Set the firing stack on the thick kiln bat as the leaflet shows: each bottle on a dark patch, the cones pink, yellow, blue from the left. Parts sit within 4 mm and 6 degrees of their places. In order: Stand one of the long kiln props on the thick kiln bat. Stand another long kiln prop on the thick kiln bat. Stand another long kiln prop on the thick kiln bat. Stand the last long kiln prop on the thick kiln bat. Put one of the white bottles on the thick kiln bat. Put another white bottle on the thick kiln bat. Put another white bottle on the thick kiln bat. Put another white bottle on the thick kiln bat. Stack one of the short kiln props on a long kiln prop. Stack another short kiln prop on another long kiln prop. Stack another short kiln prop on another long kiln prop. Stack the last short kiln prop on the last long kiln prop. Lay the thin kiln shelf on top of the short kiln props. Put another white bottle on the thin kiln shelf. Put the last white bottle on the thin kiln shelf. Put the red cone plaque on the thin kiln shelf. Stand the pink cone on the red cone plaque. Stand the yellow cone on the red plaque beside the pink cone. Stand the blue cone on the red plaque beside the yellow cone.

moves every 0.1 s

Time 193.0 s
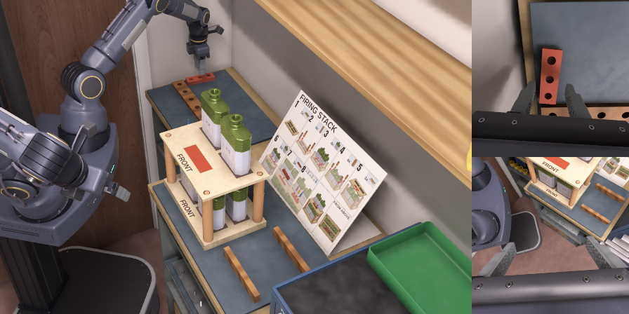C542 R437718463521584550592500461110e363672482 L476811714500600500536500407046e444706660

hold
hold
L499509500
L499519501
L499523501500501500500
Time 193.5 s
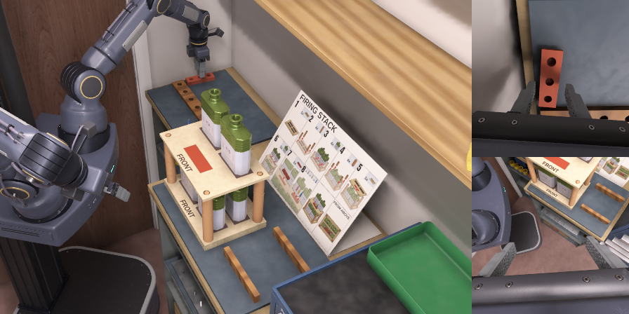C542 R437718463521584550592500461110e363672482 L476815714500600500536500407046e445709661

L499520500e507512503
L498514499e506509501
L499508500
hold
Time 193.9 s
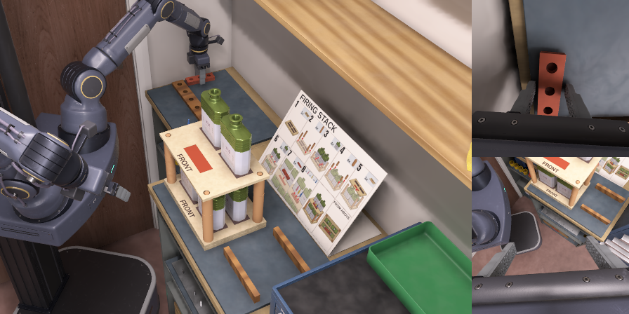C542 R437718463521584550592500461110e363672482 L476822714500600500535500406046e447713662

hold
L499499499500500500496
hold
hold
hold
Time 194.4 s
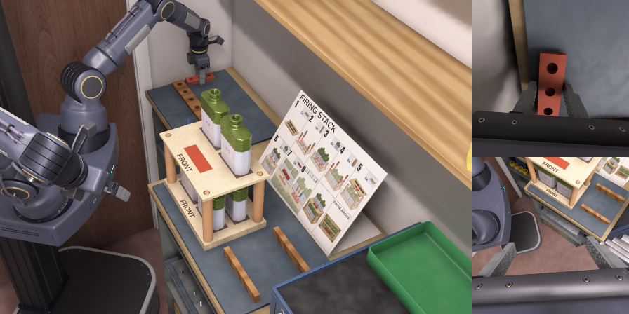C542 R437718463521584550592500461110e363672482 L476822714500600500535500406042e447713662

L499499500501500500496
hold
L499499500500500499496
L499499500
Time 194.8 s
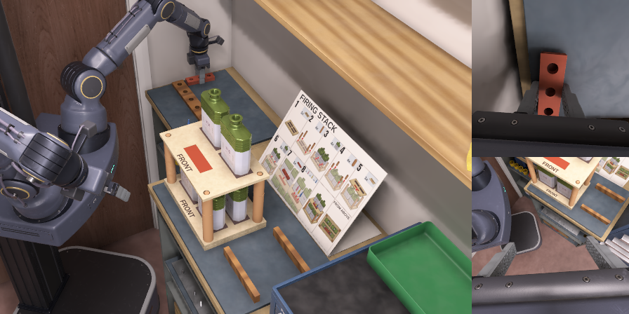C542 R437718463521584550592500461110e363672482 L476822714500600501535501406034e447713662

L499499500500500500496
hold
hold
hold
L499488498
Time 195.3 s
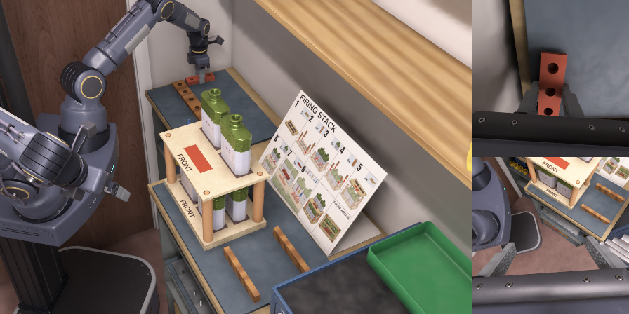C542 R437718463521584550592500461110e363672482 L476822714500600500535500406034e447713662

L499475495500501500500
L499465484500504500500
L500461471500507500500
L500462461500509500500
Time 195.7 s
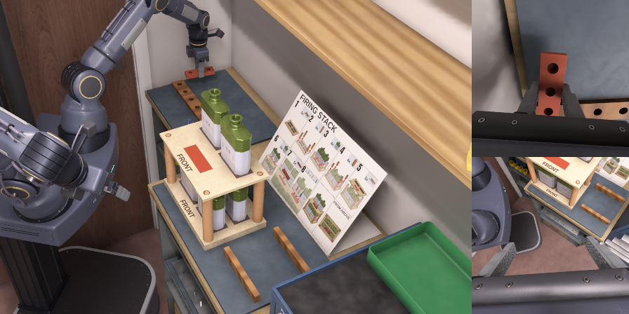C542 R437718463521584550592500461110e363672482 L476809708500600501530500405034e443702656

L500466457500510500500
L501468456499511501500
L501468456499511501500
L501468454500511500500
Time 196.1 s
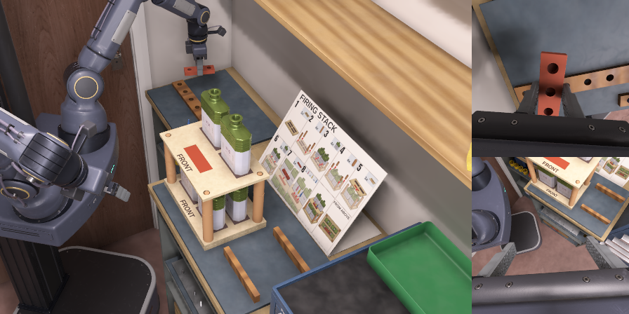C542 R437718463521584550592500461110e363672482 L477795689500600500515500401034e435687645

L500468454500511500500
L500468454499511500500
L500468455499511500500
L501468455500511500500
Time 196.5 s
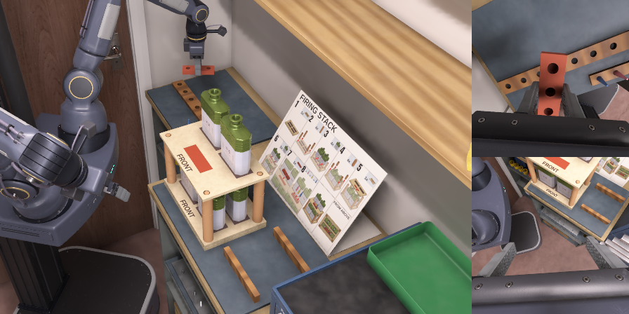C542 R437718463521584550592500462110e363672482 L477782669501600500498500400034e422677637

L501468456500511501500
L501467455499511501500
L500468456499511500500
L501468455500511500500
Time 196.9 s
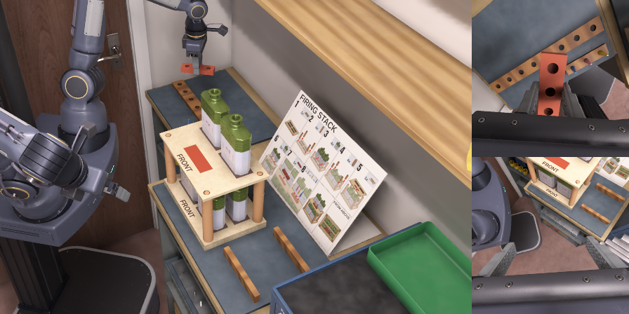C542 R437718463521584550592500462110e363672482 L478770653500600500484500401034e410673635

L501469455500511500500
L501469456499511500500
L500468456499511500500
L500469456500511500500
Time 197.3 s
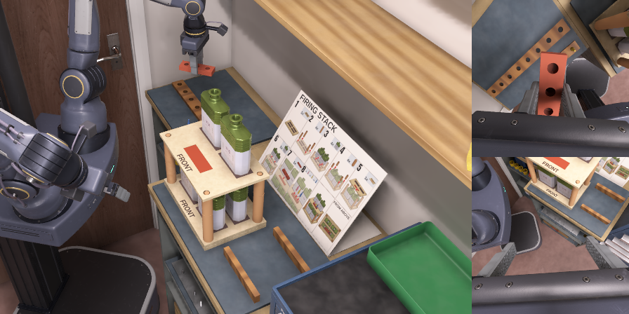C542 R437718463521584550592500462110e363672482 L479755631500600500466500406034e404672636

L501469455500511500500
L501468456499511500500
L501468456499511501500
L500467457500510501500
